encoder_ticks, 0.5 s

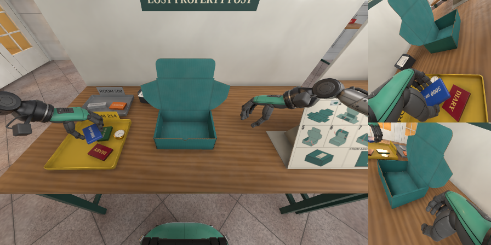R joints 58 77 -54 107 102 -51 -10, 493 -253 918, -10 24 -97, 82 58 6, 30, tips 15 24 124, 21 69 125, 4 69 125, -13 69 121, -28 72 110. L joints 3 82 -1 104 106 -56 -45, 460 370 882, 2 -1 -100, -65 76 -2, 49, tips 16 -16 124, 21 -80 125, 4 -80 125, -13 -81 122, -28 -77 109. Torso joints 230. Base. Head 0 39. Camera 146 0 1280, 68 0 -73, 0 -100 0
2711,2920,1434,3270,3209,1462,1931,30,15,24,124,21,69,125,4,69,125,-13,69,121,-28,72,110,2082,2979,2036,3227,3258,1409,1537,49,16,-16,124,21,-80,125,4,-80,125,-13,-81,122,-28,-77,109,230,0,0,2048,2049,2492

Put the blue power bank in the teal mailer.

2713,2922,1436,3272,3211,1461,1932,30,15,24,124,21,69,125,4,69,125,-13,70,121,-28,72,110,2405,2784,1783,3388,2808,1323,2104,34,15,-32,122,21,-70,124,5,-74,124,-13,-79,122,-28,-77,109,228,0,0,2048,2050,2492
